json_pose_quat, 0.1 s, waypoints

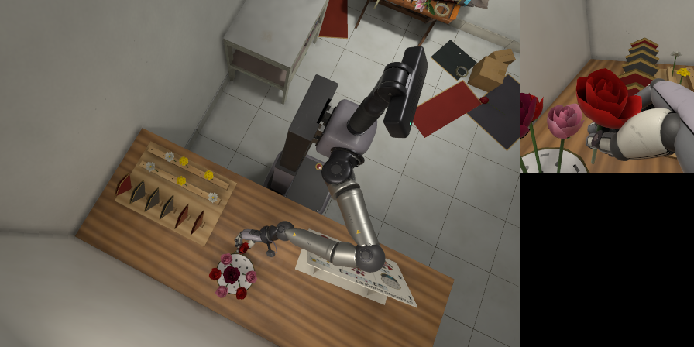R -129 -536 243, -12 -77 -62, -99 13 4, 0, tips 12 34 105, 18 43 106, 3 45 104, -11 40 103. Base. Camera -76 -491 1427, -9 21 -97, 90 44 1
{"arm": {"position": [-0.129, -0.536, 0.243], "rotation": [0.338, 0.602, -0.670, 0.273], "gripper": 0.000, "thumb": [0.012, 0.034, 0.105], "index": [0.018, 0.043, 0.106], "middle": [0.003, 0.045, 0.104], "ring": [-0.011, 0.040, 0.103]}, "base": [0.000, 0.000, 0.000]}

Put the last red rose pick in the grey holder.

{"arm": {"position": [-0.109, -0.556, 0.238], "rotation": [0.298, 0.604, -0.670, 0.313], "thumb": [0.013, 0.044, 0.102], "index": [0.018, 0.043, 0.105], "middle": [0.004, 0.043, 0.103]}}
